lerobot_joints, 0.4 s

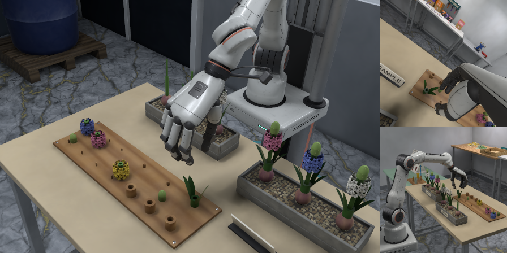R joints -26 16 87 -34 53 19, 676 263 144, -2 -1 -100, 100 5 -2, 42, tips 21 35 177, 30 98 178, 5 99 178, -18 99 173, -39 101 155. Torso joints 339. Base. Camera 1207 818 764, -55 -60 -58, -75 66 3
{"j1.pos": -26.0, "j2.pos": 15.6, "j3.pos": 87.1, "j4.pos": -33.6, "j5.pos": 53.0, "j6.pos": 18.7, "grip.pos": 31, "thumb_x.pos": 20.9, "thumb_y.pos": 34.8, "thumb_z.pos": 176.7, "index_x.pos": 30.2, "index_y.pos": 98.0, "index_z.pos": 178.1, "middle_x.pos": 5.3, "middle_y.pos": 98.5, "middle_z.pos": 178.4, "ring_x.pos": -17.8, "ring_y.pos": 99.1, "ring_z.pos": 173.0, "little_x.pos": -38.8, "little_y.pos": 101.1, "little_z.pos": 155.4, "t1.pos": 339.5, "forward.pos": 0.0, "left.pos": 0.0, "turn_left.pos": 0.0}

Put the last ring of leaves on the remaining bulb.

{"j1.pos": -27.8, "j2.pos": 22.8, "j3.pos": 80.3, "j4.pos": -34.6, "j5.pos": 51.7, "j6.pos": 21.1, "grip.pos": 31, "thumb_x.pos": 21.1, "thumb_y.pos": 34.5, "thumb_z.pos": 176.7, "index_x.pos": 30.2, "index_y.pos": 97.6, "index_z.pos": 178.1, "middle_x.pos": 5.3, "middle_y.pos": 98.6, "middle_z.pos": 178.3, "ring_x.pos": -17.8, "ring_y.pos": 99.2, "ring_z.pos": 173.0, "little_x.pos": -38.8, "little_y.pos": 101.3, "little_z.pos": 155.5, "t1.pos": 339.5, "forward.pos": 0.2, "left.pos": 0.0, "turn_left.pos": 0.0}
